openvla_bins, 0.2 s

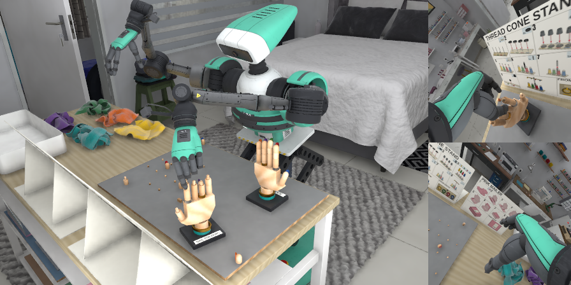R -316 -269 1325, 5 90 44, -72 34 -60, 96, tips 15 -12 123, 21 106 124, 4 106 125, -13 107 122, -28 104 102. L -75 98 955, 12 90 41, 1 -42 91, 19, tips 15 -23 124, 15 -71 125, 6 -44 70, -10 -40 63, -21 -39 56. Base. Camera 1512, -6 -90 -44

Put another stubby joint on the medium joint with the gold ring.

128 128 128 128 128 128 255 128 128 128 128 128 128 128 128 128 128 128 128 128 128 128 128 128 128 128 128 128 46 128 127 128 128 128 128 128 128 129 128 128 128 128 128 130 128 128 128
